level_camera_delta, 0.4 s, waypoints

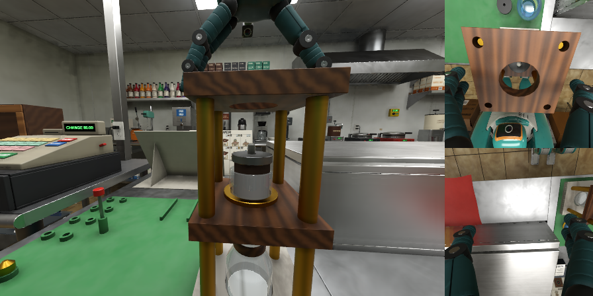R 342 -84 149, 0 100 0, -100 0 8, 126, tips 0 -75 146, 12 74 147, -12 74 147. L 39 -54 198, 0 100 -3, 100 0 -9, 126, tips 0 84 140, 12 -83 141, -12 -83 141. Base. Head 5 7. Camera 276, 0 13 99, 100 0 0

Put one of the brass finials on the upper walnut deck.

R500500500501500500500 L480460500501500500493t500485505i500516506m500518505 B500500500 E501500
